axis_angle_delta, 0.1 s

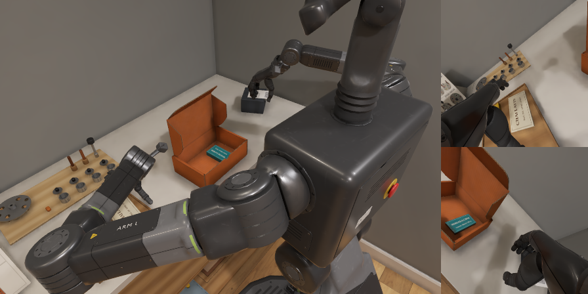R 503 -345 1017, -1 -2 -100, 94 35 -2, 47, tips 15 16 124, 21 77 126, 4 78 126, -12 79 122, -27 81 109. L 487 262 931, -1 0 -100, -98 -21 1, 96, tips 15 36 107, 21 -129 107, 4 -130 108, -13 -131 104, -30 -123 86. Base. Camera -191 443 1639, 59 -48 -64, -66 -75 -5

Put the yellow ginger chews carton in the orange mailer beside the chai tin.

right gripper: 4.7; thumb: 0.0 0.0 0.0; index: 0.0 0.0 0.0; middle: 0.0 0.0 0.0; ring: 0.0 0.0 0.0; little: 0.0 0.0 0.0
left position: 2.1 5.1 -0.2; rotation: -0.08 -0.22 0.97 0.6; thumb: 0.0 0.0 0.0; index: 0.0 0.0 0.0; middle: 0.0 0.0 0.0; ring: 0.0 0.0 0.1; little: -0.1 -0.2 -0.3
base: 0.0 0.0 0.0
